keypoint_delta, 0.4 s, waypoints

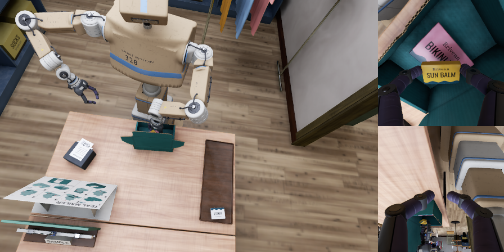R -417 1163 690, 48 87 -13, 26 0 96, 19, tips 0 -18 146, 0 17 147. L -50 1213 510, -7 99 -8, 74 0 -67, 56, tips 0 37 146, 0 -36 146. Base. Camera 1303, 11 90 42, 99 -13 0

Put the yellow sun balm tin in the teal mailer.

R499500500501500496503500505t500500499i500500500 L500542498488501510511500490t500490498i500516497 B500500500
